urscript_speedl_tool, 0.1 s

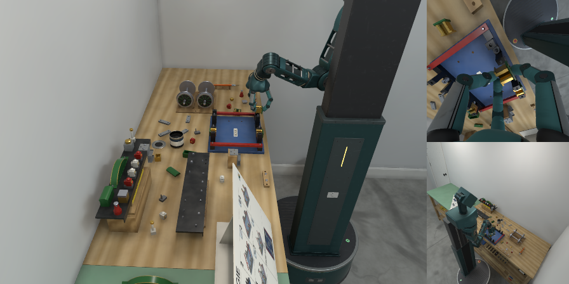R 193 733 1294, 0 100 0, 46 0 -89, 21, tips 0 -11 150, 31 18 153, -8 5 151. Base. Camera 854, 1 58 82, 100 -1 0

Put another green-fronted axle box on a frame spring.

speedl(in_tool([0.037, -0.043, 0.041, -0.03, 0.02, -0.05]), a=5)
rq_move(247)
set_thumb([0.000, 0.000, 0.000])
set_index([0.000, 0.000, 0.000])
set_middle([0.000, 0.000, 0.000])
set_base([0.000, 0.000, 0.00])
